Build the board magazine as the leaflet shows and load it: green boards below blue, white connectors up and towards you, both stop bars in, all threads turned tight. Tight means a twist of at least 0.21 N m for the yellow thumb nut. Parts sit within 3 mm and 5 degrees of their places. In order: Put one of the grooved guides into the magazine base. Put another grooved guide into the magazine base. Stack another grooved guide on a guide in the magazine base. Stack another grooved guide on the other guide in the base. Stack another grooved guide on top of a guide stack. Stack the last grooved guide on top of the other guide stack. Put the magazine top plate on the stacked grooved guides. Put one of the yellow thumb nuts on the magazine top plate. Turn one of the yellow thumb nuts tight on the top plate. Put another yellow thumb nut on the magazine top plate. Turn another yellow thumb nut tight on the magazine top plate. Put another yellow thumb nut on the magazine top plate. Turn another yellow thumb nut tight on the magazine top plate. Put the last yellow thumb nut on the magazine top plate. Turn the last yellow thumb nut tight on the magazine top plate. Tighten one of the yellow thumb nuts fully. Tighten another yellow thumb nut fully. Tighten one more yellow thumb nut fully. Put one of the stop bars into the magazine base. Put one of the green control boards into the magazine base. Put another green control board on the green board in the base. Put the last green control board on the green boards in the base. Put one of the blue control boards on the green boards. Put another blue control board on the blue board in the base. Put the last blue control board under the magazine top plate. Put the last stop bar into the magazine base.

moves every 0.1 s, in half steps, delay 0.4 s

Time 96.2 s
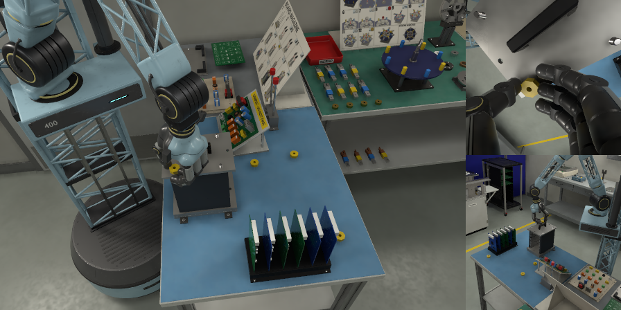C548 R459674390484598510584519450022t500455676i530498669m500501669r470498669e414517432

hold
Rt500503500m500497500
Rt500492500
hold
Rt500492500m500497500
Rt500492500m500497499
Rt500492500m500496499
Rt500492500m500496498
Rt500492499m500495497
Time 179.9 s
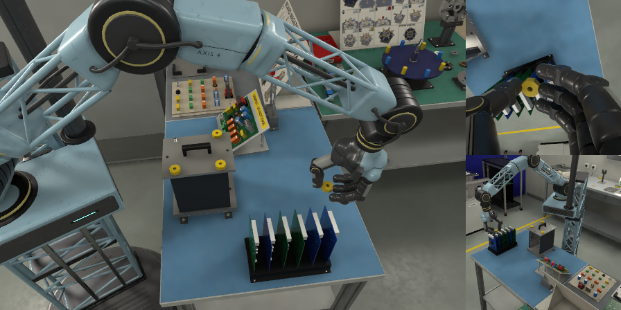C548 R555671373483598505594518472022t500456676i530498668m500502670r470498669e464551361

R377466518500428503500
R381468516499428502500
R399474512499440502500
R425482509498456503500
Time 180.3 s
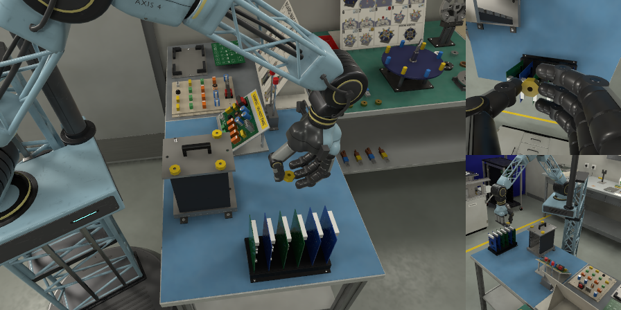C548 R530662378483598496596518521022t500456676i530498668m500502670r470498669e446533361

R460492504499476504500
R486498502500490503500
hold
hold
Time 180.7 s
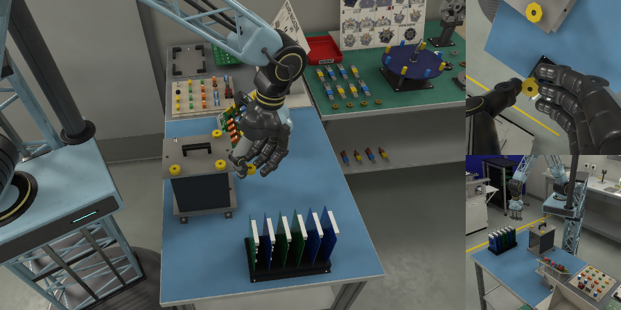C548 R507656381487598488576518563022t500456676i530498668m500502670r470498669e428519360

B500500499
B500500493
B500500483
B500500471
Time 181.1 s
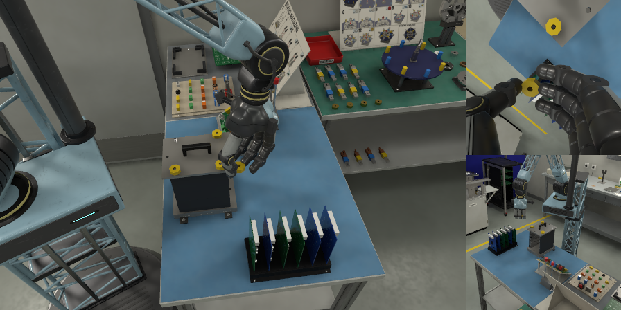C548 R502655382487598487568519571022t500456676i530498668m500502670r470498669e424517360

R500500497 B500500461
B500500451
R500498497 B500500443
B500500436
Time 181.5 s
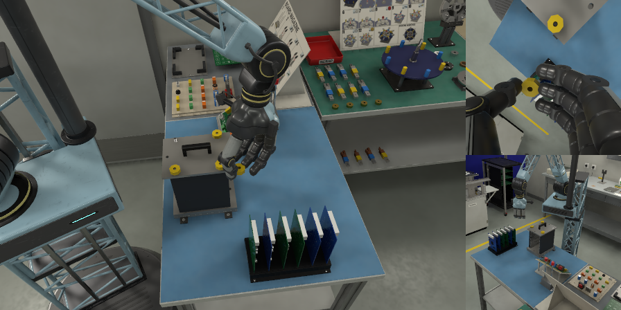C548 R502655379486598487569519569022t500456676i530498668m500502670r470498669e424517359

B500500430
R498500499 B500500425
B500500422
B500500420
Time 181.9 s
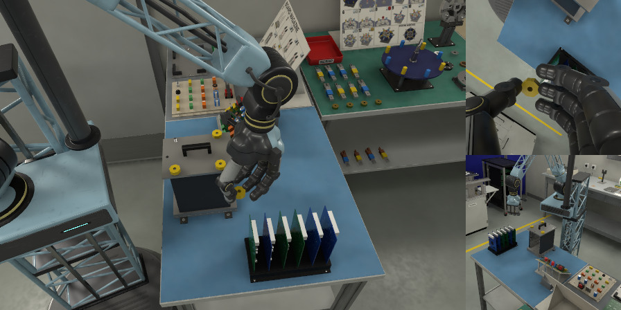C548 R502655359485598489578519560022t500456676i530498668m500502670r470498669e422517350

R498500499 B500500419
B500500421
B500500424
B500500428
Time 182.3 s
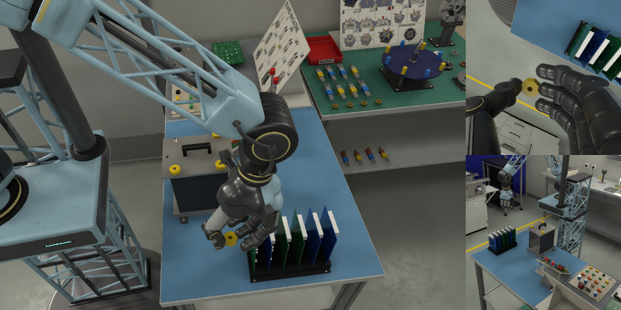C548 R497655329483598492589519542022t500456676i530498668m500502670r470498669e416517337

B500500433
B500500440
B500500449
R500498503 B500500458
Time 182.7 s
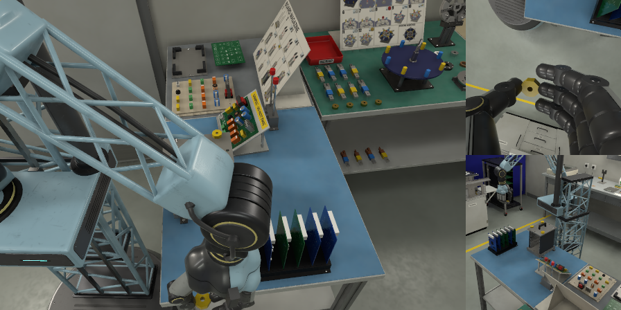C548 R484655299481598496596519521022t500456676i530498668m500502670r470498669e408517324

B500500468
B500500478
R502500501 B500500489
R502500504 B498500498
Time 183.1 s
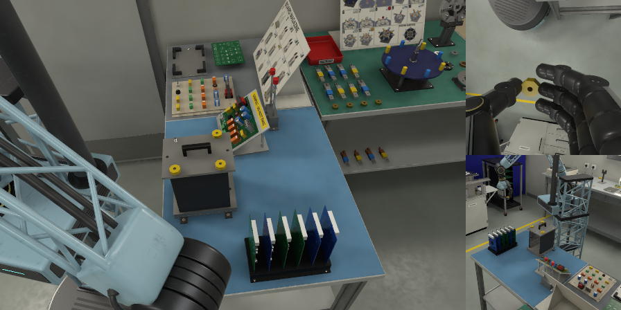C548 R470655277481598500598519504022t500456676i530498668m500502670r470498669e399517316

B492500504
B484500508
B475500512
B467500516
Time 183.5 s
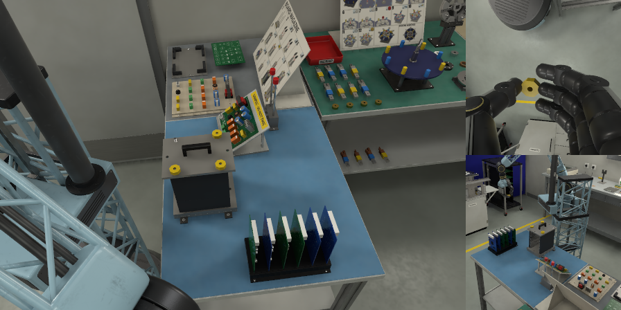C548 R463655270481598501598519498022t500456676i530498668m500502670r470498669e395517313

B459499520
B453499523
B446499525
B441499527
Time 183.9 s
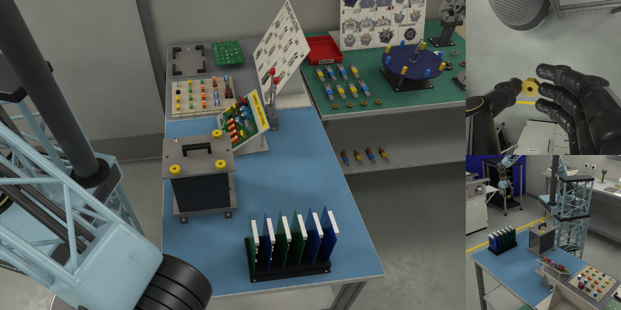C548 R467655278481598501598519499022t500456676i530498668m500502670r470498669e398517319

B436498530
B431498532
R500500503 B428498532
B426498533
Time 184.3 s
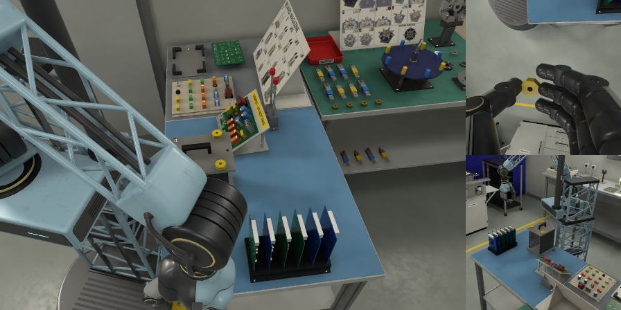C548 R477655303481598499598519505022t500456676i530498668m500502670r470498669e406517340

B424497535
B423497535
B424498534
R498498499 B426498532
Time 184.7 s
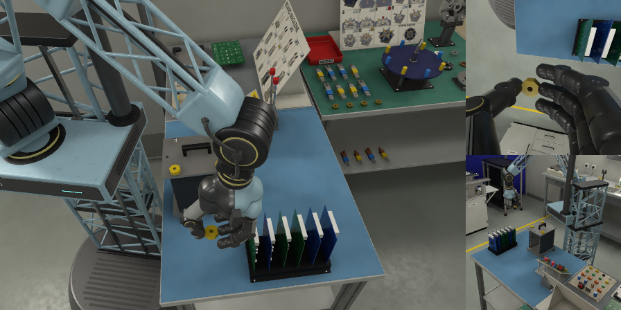C548 R490655341481598498597519514022t500456676i530498668m500502670r470498669e415517371

B428498533
B431498532
B435498530
B440498528
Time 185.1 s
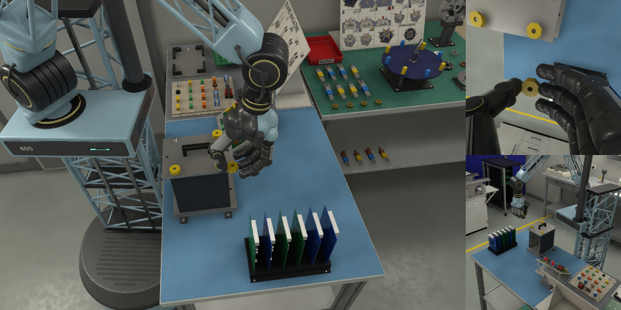C548 R500655385482598496595519524022t500456676i530498668m500502670r470498669e423517407

B446498525
B452499521
R500500497 B459499517
R499500494 B466499515
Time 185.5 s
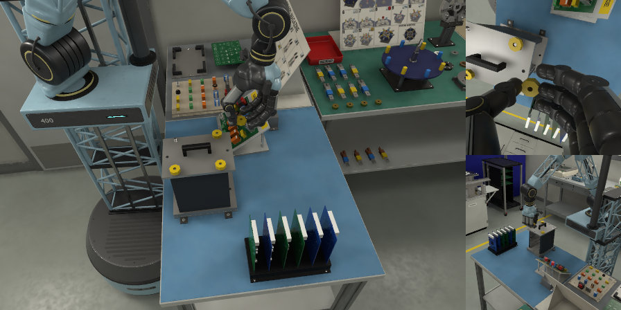C548 R505655425482598494593519532022t500456676i530498668m500502670r470498669e426517441

R500500497 B474499512
B483499507
B491499503
hold
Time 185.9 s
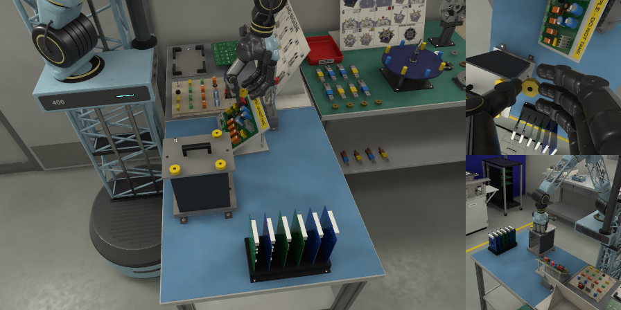C548 R506655454482598493591519538022t500456676i530498668m500502670r470498669e426517465

hold
hold
R476506485500488500500 B500500500
R450512467500476500500
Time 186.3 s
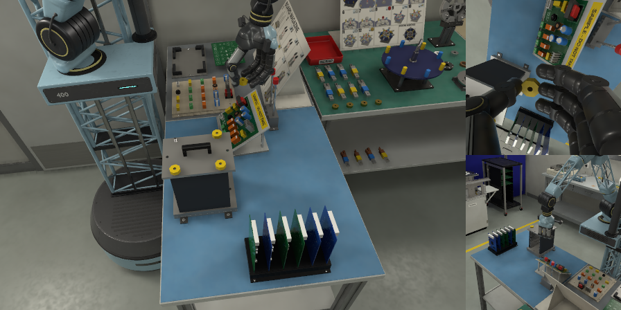C548 R506655465483598492590519540022t500456676i530498668m500502670r470498669e426517474

R419518448500462500500
R403522436500452500500
R394526432500446500500
R390526430500446500500
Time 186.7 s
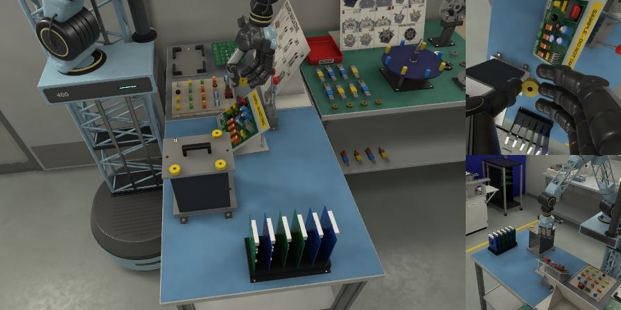C548 R505656464483598492588519543022t500456676i530498668m500502670r470498669e425516474

R389526429500446500500
R390526430500446500500
R392526431499446502500
R397524434497450500500
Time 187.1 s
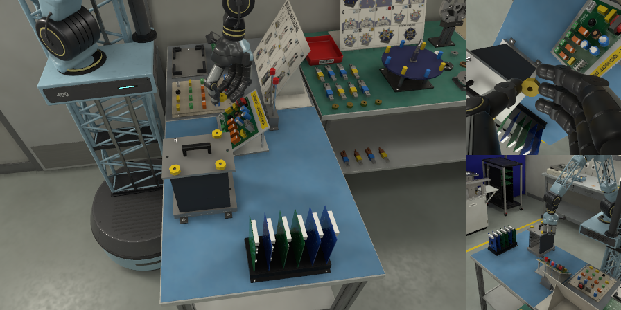C548 R487660452486598487571519568022t500456676i530498668m500502670r470498669e414512472

R417520448498460499500
R441514463500470500500
R469506481499484502500
R491502491
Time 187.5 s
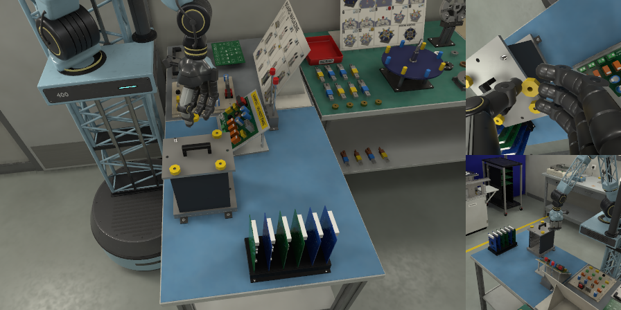C548 R464666437492598483540518590022t500456676i530498668m500502670r470498669e401507471

hold
R500500500
hold
R498502499
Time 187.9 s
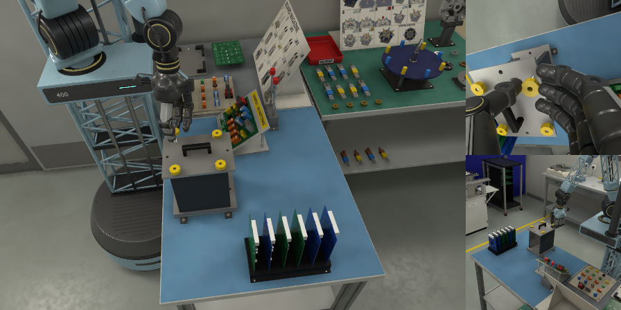C548 R451669429497598482518518597022t500456676i530498668m500502670r470498669e394506470

R500506497503500500500
R499510494506500499500
R500510493506500499500
R501508496
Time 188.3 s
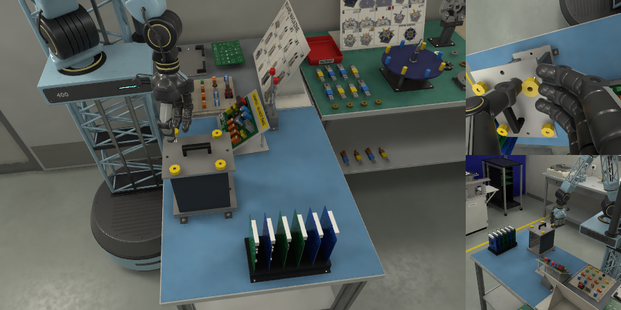C548 R451669429496598481519519596022t500456676i530498668m500502670r470498669e394506470

R501508498
R500508500
R500508500
R500508500
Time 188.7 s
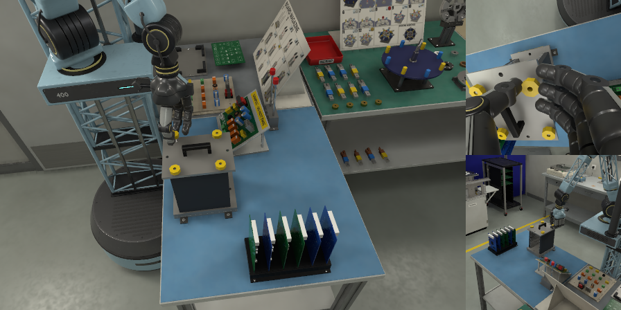C548 R451671428497599484518516597022t500456676i530498668m500502670r470498669e395507468

R499508502
R499506502
hold
hold
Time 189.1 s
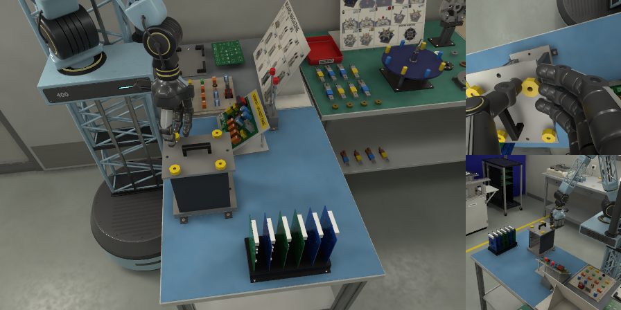C548 R451673427497599484519516597022t500456676i530498668m500502670r470498669e397507466

Rt500491500m500497499
Rt500492500
Rt500492500m500497500
Rt500492500
Rt500492500
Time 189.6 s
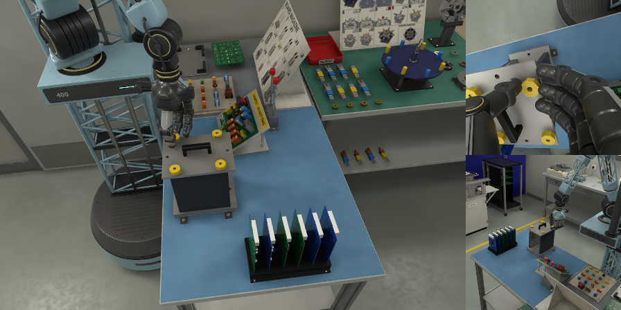C548 R451674428497599484519516597022t500456676i530498668m500502670r470498669e398508466

Rt500492500
Rt500492499
Rt500492499
hold
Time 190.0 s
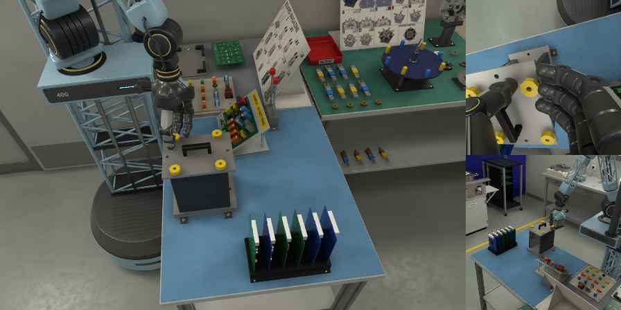C548 R451674428497599484519516597031t500446676i530498668m500501670r470498669e398508466

Rt500496500
Rt500497500
hold
R503502500503500500500
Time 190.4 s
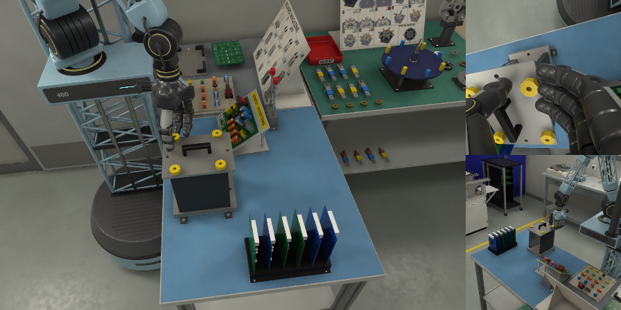C548 R451674428497599484519516597040t500437676i530498668m500501670r470498669e398508466

R528500512
R549498527506500499500
R536498533
R499500526t500501500
R462500515
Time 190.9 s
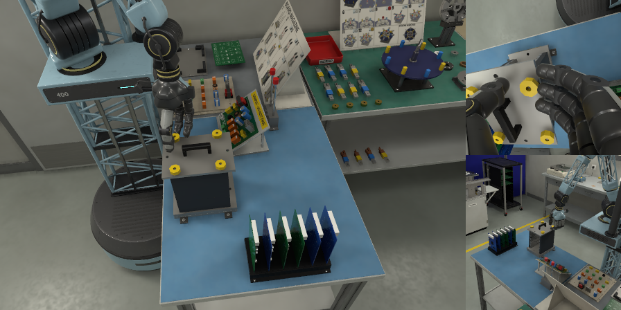C548 R452674428497599485519515597043t500434676i530498668m500500670r470498669e398508466

R449498513
R453500521t500504501
R467500536t500509502
R489500544t500513503
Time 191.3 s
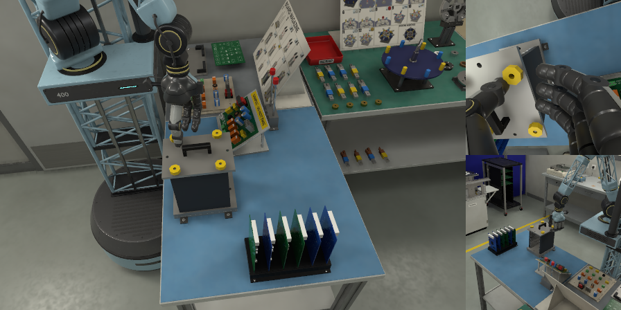C548 R457674434497599487518513597042t500433676i530498668m500499670r470498669e400508465

R505500548t500517503
R532500552t500521503
R554502548t500517501
R563502508t500502499
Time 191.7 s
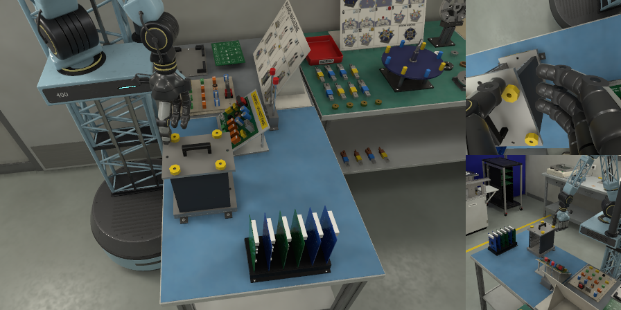C548 R448674438497599487519513597047t500429675i530498668m500499670r470498669e395506469

R557500464t500492498e537514472
R522500437t500488498e517510473
R485500438
R462498453t500494499
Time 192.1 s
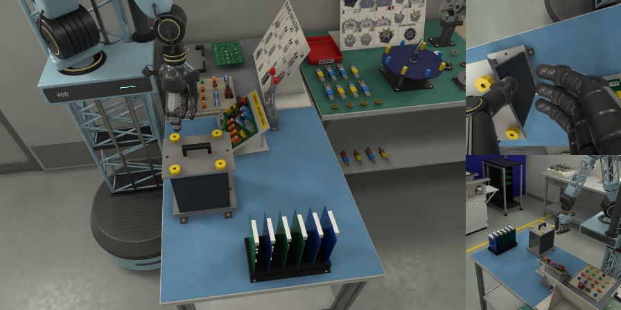C548 R456674448497599487519514597028t500448678i530498668m500499670r470498669e397506472

R456498472t500494499
R450500491t500490499
R450500509t500490499
R464498523t500494500
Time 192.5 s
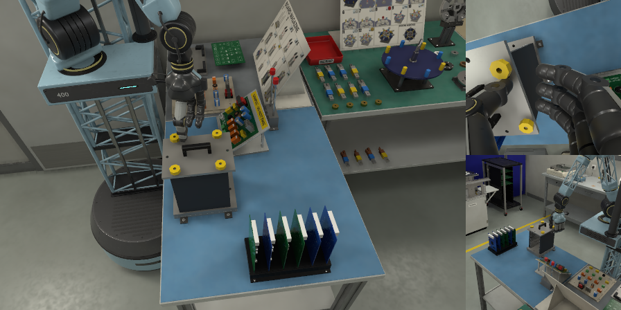C548 R459674436498599487518513598036t500440676i530498668m500499670r470498669e401508467

R479500534t500500501
R490500542t500507501
R501500547t500516502
R529500552t500524501
